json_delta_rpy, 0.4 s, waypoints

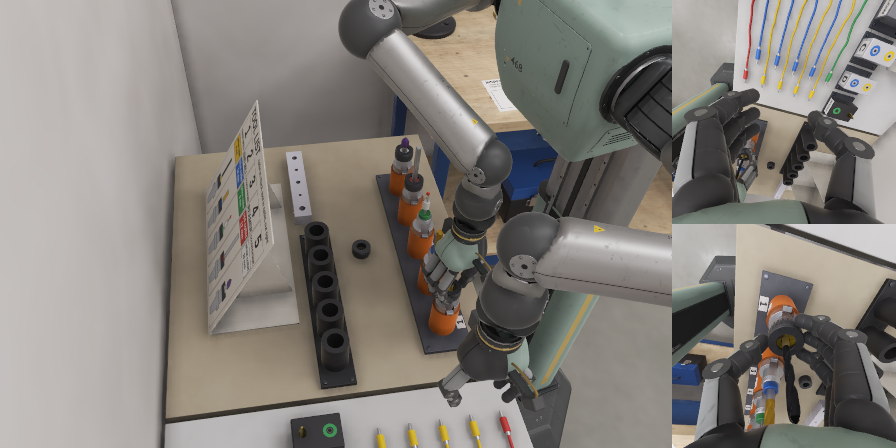R 301 126 1002, 5 2 -100, 99 11 6, 38, tips 0 -26 145, 23 21 146, 0 29 148, -23 21 147. L 417 385 1135, -1 0 -100, 100 0 -1, 56, tips 0 38 145, 23 -36 146, 0 -36 147, -23 -36 146. Base. Camera 760 699 1951, -24 -62 -74, -94 35 1

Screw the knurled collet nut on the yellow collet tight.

{"right": {"position": {"x": -1.6, "y": 0.6, "z": -1.3}, "rotation": {"roll": -0.1, "pitch": 0.1, "yaw": -14.8}, "grip": 0.17, "thumb": {"thumb_x": 0.0, "thumb_y": 21.0, "thumb_z": -7.6}, "index": {"index_x": 0.0, "index_y": -8.3, "index_z": -2.8}, "middle": {"middle_x": 0.0, "middle_y": -17.9, "middle_z": -4.6}, "ring": {"ring_x": 0.0, "ring_y": -9.1, "ring_z": -2.9}}, "left": {"position": {"x": -0.3, "y": 0.0, "z": 0.2}, "rotation": {"roll": 0.1, "pitch": 0.2, "yaw": -0.4}, "thumb": {"thumb_x": 0.0, "thumb_y": -0.1, "thumb_z": 0.1}, "index": {"index_x": 0.0, "index_y": -0.6, "index_z": 0.0}, "middle": {"middle_x": 0.0, "middle_y": -0.4, "middle_z": 0.0}, "ring": {"ring_x": 0.0, "ring_y": -0.5, "ring_z": 0.2}}}
